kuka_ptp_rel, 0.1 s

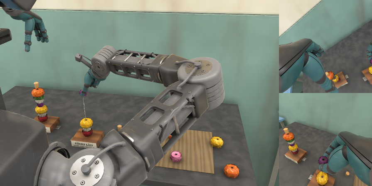R joints 114 39 -107 105 87 -42 73, 562 -5 230, -9 49 -87, 98 18 0, 11, tips 15 28 125, 16 63 126, 7 45 65, -10 42 58. L joints 115 39 -75 95 81 -98 54, 545 148 414, 0 0 -100, -100 0 0, 96, tips 15 12 123, 21 -106 124, 4 -106 125, -13 -107 122. Torso joints 246. Base. Camera -303 -411 681, 88 19 -44, 21 -98 -1

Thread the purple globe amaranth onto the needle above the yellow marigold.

R: PTP_REL {A1 -0.24, A2 0.02, A3 -0.17, A4 0.23, A5 -0.59, A6 0.24, A7 0.43}
R: GRIP(0.0)
